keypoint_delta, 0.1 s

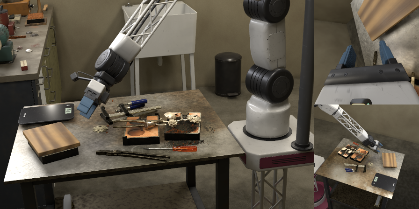R -277 615 1504, -51 68 -53, -6 59 81, 62. Camera 752, -2 37 93, 100 5 0

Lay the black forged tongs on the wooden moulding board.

R548499457479523532488498537
